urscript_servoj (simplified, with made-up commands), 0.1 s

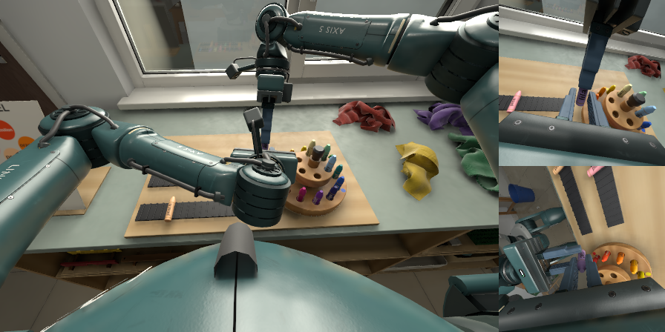R joints 102 18 -100 73 -49 101 -25, 433 -56 193, -50 9 -86, 85 -13 -51, 15. L joints 81 7 -93 126 21 -107 99, 408 -53 170, 86 -14 -50, -16 -99 0, 22. Torso joints 281. Base. Head -3 49. Camera 107 -4 466, 66 -3 -75, -5 -100 0
right: servoj([1.7876, 0.3164, -1.7372, 1.2798, -0.8597, 1.7634, -0.4349])
right: rq_move(221)
left: servoj([1.4199, 0.1290, -1.6245, 2.1967, 0.3747, -1.8756, 1.7206])
left: rq_move(203)
set_torso([0.281])
set_base([0.000, 0.000, 0.0000])
set_head([-0.0507, 0.8496])

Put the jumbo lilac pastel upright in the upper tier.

right: servoj([1.7878, 0.3156, -1.7375, 1.2775, -0.8604, 1.7636, -0.4360])
right: rq_move(233)
left: servoj([1.4196, 0.1292, -1.6205, 2.1973, 0.3799, -1.8763, 1.7185])
left: rq_move(187)
